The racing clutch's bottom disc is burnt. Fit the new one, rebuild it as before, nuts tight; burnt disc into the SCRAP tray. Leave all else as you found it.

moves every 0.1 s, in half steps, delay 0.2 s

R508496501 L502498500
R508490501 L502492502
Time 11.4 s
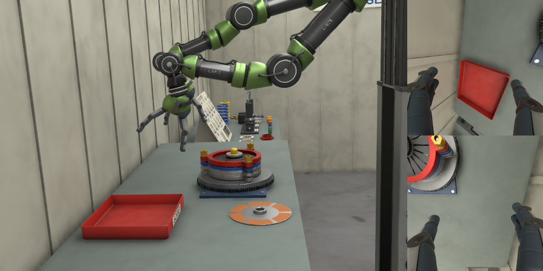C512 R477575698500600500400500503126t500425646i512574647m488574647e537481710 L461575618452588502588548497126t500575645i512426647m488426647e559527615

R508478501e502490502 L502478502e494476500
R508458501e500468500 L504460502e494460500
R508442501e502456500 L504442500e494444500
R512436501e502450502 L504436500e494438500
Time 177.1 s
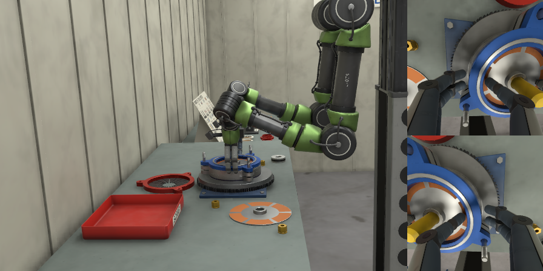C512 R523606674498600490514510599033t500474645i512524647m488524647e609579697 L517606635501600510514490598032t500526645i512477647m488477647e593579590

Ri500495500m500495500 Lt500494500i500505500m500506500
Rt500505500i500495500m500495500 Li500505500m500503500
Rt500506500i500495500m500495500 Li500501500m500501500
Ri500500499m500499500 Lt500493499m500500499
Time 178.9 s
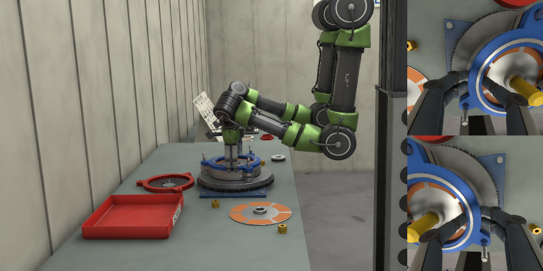C512 R523607674498600490514510599017t500481644i512515645m488514646e609579697 L517606635501599510514490598021t500519646i512482647m488482647e593579590

hold
L502508496
Lt500467481
hold
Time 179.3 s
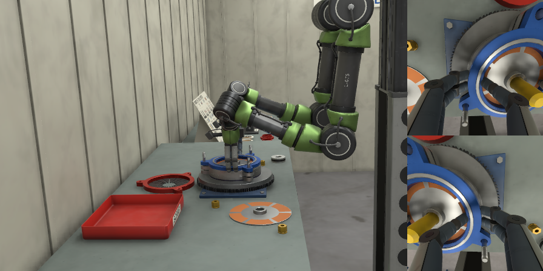C512 R523607674498600491514509599017t500481644i512515645m488514646e609579697 L517606635501600509514491599016t500517645i512484646m488484646e593579590

hold
R502498502 L502498496
R502488502 L502488496
R502474500504500498500 L502476498494500500500
R502460500508500499500 L502460498492500503500
R504444498514500499500 L502444502488500503500
R504438496516500499500 L504438502484500503500
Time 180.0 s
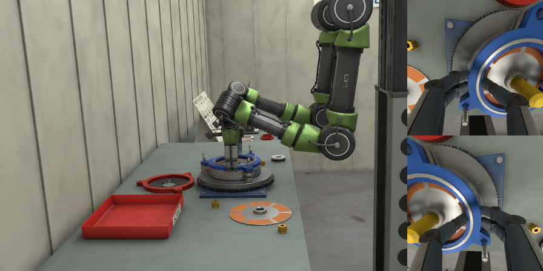C512 R523606674499600492514509599017t500481644i512515645m488514646e608579697 L517606635502600508514492599016t500517645i512484646m488484646e593579590

R502436496516500499500 L504436504484500503500
R502440496514500499500 L502440502486500503500
R502444498 L502444502t500468482i500528486m500528486
R502452498t500530484m500472486 L500452500
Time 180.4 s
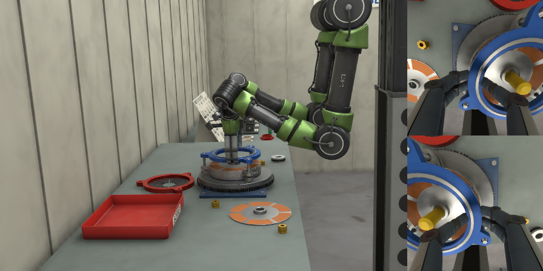C512 R523598674500600499514501599016t500482644i512515646m488515646e604578696 L518598635500600501514499599016t500517644i512484646m488484646e589578592

R496452500 L496452500
R486458501 L486458503498500500500
R460468507 L460470507
R433482509 L433482511
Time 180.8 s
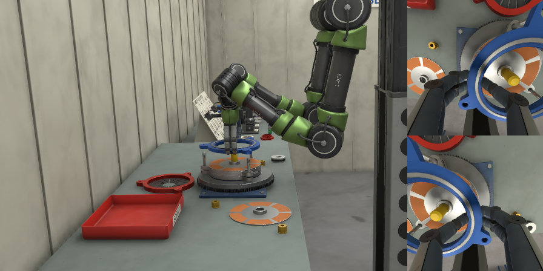C512 R523591674500600503514497599016t500482643i512516646m488515647e600578696 L517591635499600497515503599016t500516644i512483647m488483647e585578594

R403490514 L403490516
R381494517i500474487m500472485 L381494517
R369494518 L369494520t500469483i500530485m500529485
R363494521 L363492521
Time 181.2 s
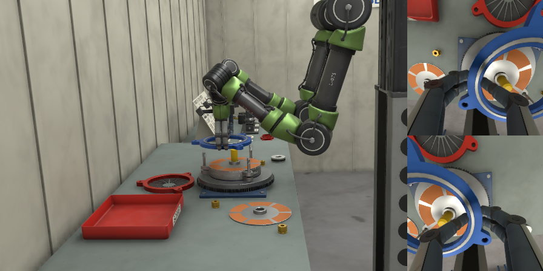C512 R514587675500600503514497599016t500483643i512516646m488515647e590575695 L508588637500600497514503599016t500516644i512483647m488483647e576575597

R363492521 L363492521
R363492521 L363492521
R363492519 L363494521
R365500519 L367502520
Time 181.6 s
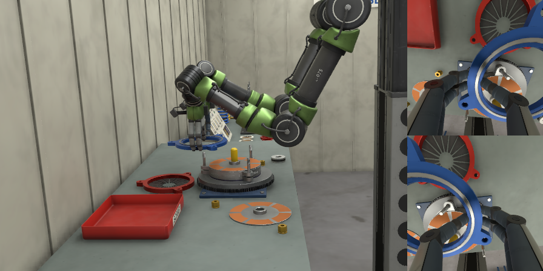C512 R492588678501600503514497599016t500483643i512516646m488515647e572568696 L486588640500600497515503599016t500516644i512483647m488483647e559568601

R387532515 L387532517
R415566513 L415566513
R450600506t500529485i500473486m500471484 L450598508t500470484i500530484
R478614504 L480614504
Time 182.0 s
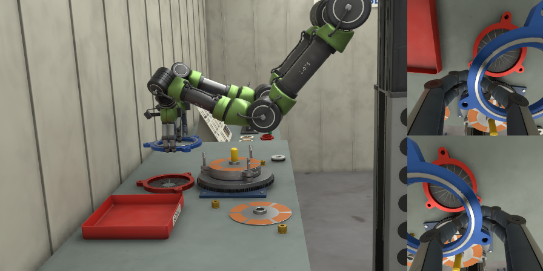C512 R470589682501600503514497599016t500483643i512516646m488516647e556557697 L464589643500600497514503599016t500516644i512483647m488483647e542557604

R496610500 L496610500
R504596500 L504598500
R506574500 L504574500
R504552500 L504552500
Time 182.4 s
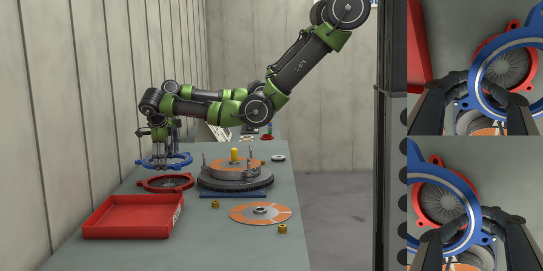C512 R463607683501600503514497599016t500482643i512516646m488515647e552554698 L458607644500600497514503599016t500516644i512483647m488483647e539554605

R504534500 L504534500
R504524500 L504524500
R504520498 L506518500
R504516498 L504516500
